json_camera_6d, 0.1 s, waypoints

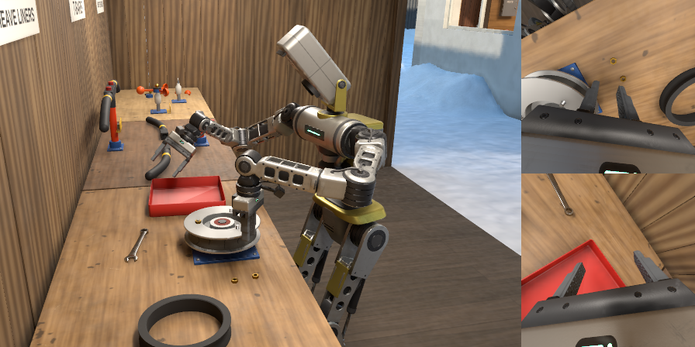R -352 -27 1818, -61 79 -12, -80 -60 7, 88. L -34 169 1390, -1 94 33, -38 31 -87, 32. Base. Camera 753, 0 -94 -33
{"right": {"position": [-0.352, -0.027, 1.818], "rotation": [0.017, -0.133, -0.991, -0.795, -0.602, 0.067], "gripper": 0.088}, "left": {"position": [-0.034, 0.169, 1.390], "rotation": [0.926, 0.137, -0.351, -0.376, 0.306, -0.875], "gripper": 0.032}, "base": [0.000, 0.000, 0.000]}

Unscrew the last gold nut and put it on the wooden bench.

{"right": {"position": [-0.352, -0.027, 1.818], "rotation": [0.013, -0.147, -0.989, -0.796, -0.600, 0.079], "gripper": 0.088}, "left": {"position": [-0.089, 0.145, 1.436], "rotation": [0.307, 0.325, -0.894, -0.952, 0.099, -0.291], "gripper": 0.033}, "base": [0.000, 0.000, 0.000]}
